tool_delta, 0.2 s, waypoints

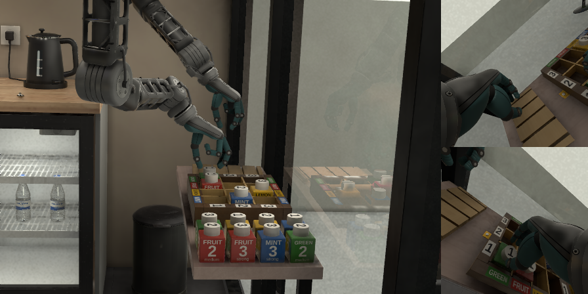R -8 486 1925, 6 100 -1, 100 -6 7, 39, tips 15 20 125, 24 74 125, 6 74 125, -10 40 65. L 35 417 2132, 0 100 0, -100 0 9, 20, tips 15 -29 124, 24 -64 125, 6 -64 125, -10 -40 66. Base. Camera 582, 1 22 97, 100 -4 0

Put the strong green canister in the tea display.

R485501473500500500503t500498500i500502500m500502500r500500500 L500500500500500500501t500500500i500500500m500500500r500500500 B500500500
